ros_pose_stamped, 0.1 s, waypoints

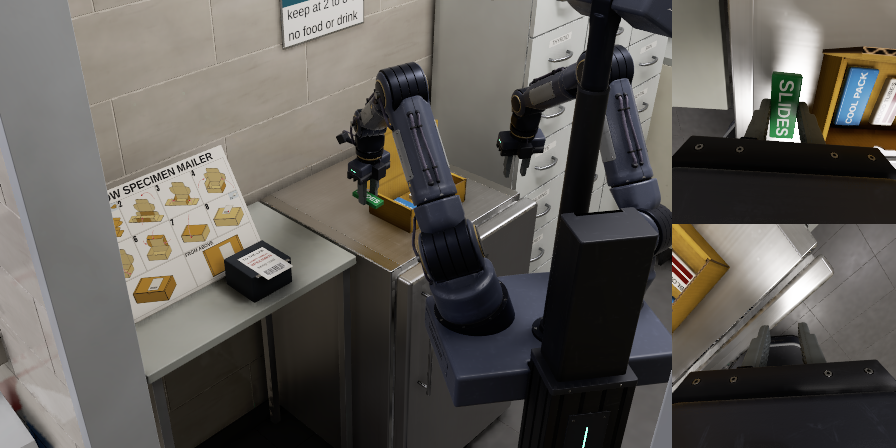R 545 -105 143, 20 -1 -98, -1 -100 0, 34. L 534 289 113, 12 1 -99, 60 -80 7, 31. Base. Camera -1181 581 1122, 84 -10 -53, -13 -99 -2
right_pose: {position: {x: 0.5452, y: -0.1053, z: 0.1425}, orientation: {x: 0.995, y: -0.003, z: 0.101, w: 0.002}}
right_gripper: {position: 0.0338}
left_pose: {position: {x: 0.5342, y: 0.2889, z: 0.1126}, orientation: {x: 0.946, y: 0.318, z: 0.056, w: 0.016}}
left_gripper: {position: 0.0312}
base: {forward: 0.0000, left: 0.0000, turn_left: 0.000}

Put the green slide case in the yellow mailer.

right_pose: {position: {x: 0.5453, y: -0.1051, z: 0.1425}, orientation: {x: 0.995, y: -0.003, z: 0.101, w: 0.001}}
left_pose: {position: {x: 0.5560, y: 0.2433, z: 0.1120}, orientation: {x: 0.950, y: 0.310, z: 0.041, w: 0.014}}
left_gripper: {position: 0.0276}
base: {forward: -0.0002, left: 0.0006, turn_left: -0.001}
